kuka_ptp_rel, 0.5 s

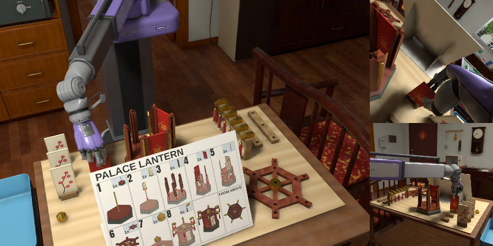R joints 29 85 220 24 -58 -46, 763 -309 936, -3 0 -100, 99 15 -3, 23, tips 15 29 122, 24 67 123, 6 66 123, -8 31 78, -18 32 70. Torso joints 703. Base. Camera 1677 -376 1803, -72 28 -64, 37 93 -1

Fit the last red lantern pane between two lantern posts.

GRIP(0.0)
SET_thumb({thumb_x 2.3, thumb_y 14.7, thumb_z -1.1})
SET_index({index_x -2.7, index_y -13.0, index_z -2.7})
SET_middle({middle_x -1.6, middle_y -7.7, middle_z -0.3})
